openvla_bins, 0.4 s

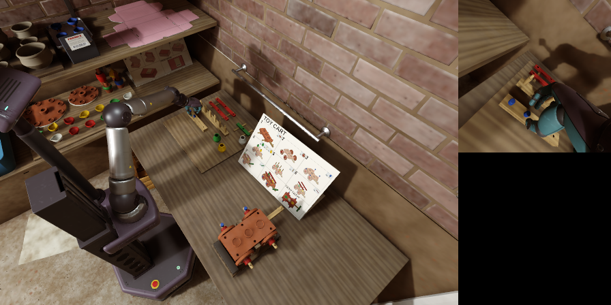R -205 -233 1401, 0 59 81, 75 -54 39, 27, tips 15 26 125, 24 68 125, 7 67 125, -10 41 66, -22 39 60. Base. Camera 1865, -1 -59 -81

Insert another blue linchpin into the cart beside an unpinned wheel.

128 134 137 128 128 128 70 128 128 128 128 128 128 128 128 128 128 128 128 128 128 128 128 128 128
